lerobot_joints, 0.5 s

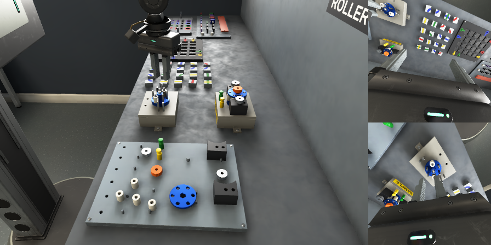R joints 108 -1 -112 87 -69 19 119, 524 -11 134, 0 0 -100, -86 52 0, 24. L joints 132 15 -131 76 -74 46 143, 590 231 332, 0 0 -100, 0 100 0, 110. Torso joints 759. Base. Camera 573 -646 449, 2 79 -62, 100 -3 -2
{"right_j1.pos": 107.8, "right_j2.pos": -0.8, "right_j3.pos": -111.9, "right_j4.pos": 86.8, "right_j5.pos": -68.6, "right_j6.pos": 18.8, "right_j7.pos": 118.9, "right_grip.pos": 21, "left_j1.pos": 132.4, "left_j2.pos": 14.8, "left_j3.pos": -130.7, "left_j4.pos": 76.4, "left_j5.pos": -74.3, "left_j6.pos": 45.8, "left_j7.pos": 143.0, "left_grip.pos": 100, "t1.pos": 758.6, "forward.pos": 0.0, "left.pos": 0.0, "turn_left.pos": 0.0}

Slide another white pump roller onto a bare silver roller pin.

{"right_j1.pos": 110.1, "right_j2.pos": 17.4, "right_j3.pos": -114.1, "right_j4.pos": 106.5, "right_j5.pos": -67.8, "right_j6.pos": 13.2, "right_j7.pos": 109.5, "right_grip.pos": 23, "left_j1.pos": 132.4, "left_j2.pos": 14.8, "left_j3.pos": -130.7, "left_j4.pos": 76.5, "left_j5.pos": -74.3, "left_j6.pos": 45.8, "left_j7.pos": 143.0, "left_grip.pos": 100, "t1.pos": 758.8, "forward.pos": 0.1, "left.pos": 0.0, "turn_left.pos": 0.0}
